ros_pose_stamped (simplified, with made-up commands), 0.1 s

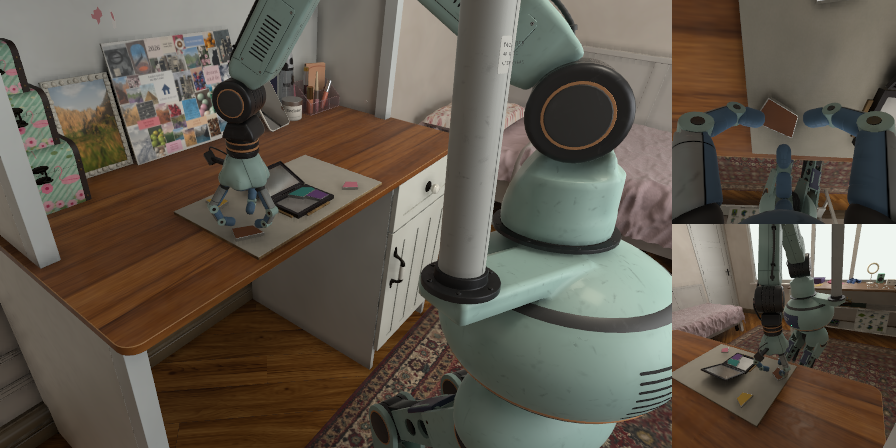R 367 332 34, 1 0 -100, 2 -100 0, 47, tips 0 -31 132, 27 15 132, -27 15 132. Base. Camera -409 535 515, 76 -40 -52, -44 -90 5
pose: {position: {x: 0.3668, y: 0.3323, z: 0.0341}, orientation: {x: 1.000, y: 0.012, z: 0.004, w: 0.001}}
gripper: {position: 0.0466}
thumb: {thumb_x: 0.0000, thumb_y: -0.0313, thumb_z: 0.1324}
index: {index_x: 0.0273, index_y: 0.0154, index_z: 0.1323}
middle: {middle_x: -0.0271, middle_y: 0.0153, middle_z: 0.1325}
base: {forward: 0.0000, left: 0.0000, turn_left: 0.000}

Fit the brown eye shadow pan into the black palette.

pose: {position: {x: 0.3596, y: 0.3433, z: 0.0300}, orientation: {x: 1.000, y: -0.009, z: 0.003, w: -0.003}}
gripper: {position: 0.0462}
thumb: {thumb_x: 0.0000, thumb_y: -0.0305, thumb_z: 0.1321}
index: {index_x: 0.0281, index_y: 0.0151, index_z: 0.1322}
middle: {middle_x: -0.0278, middle_y: 0.0149, middle_z: 0.1324}
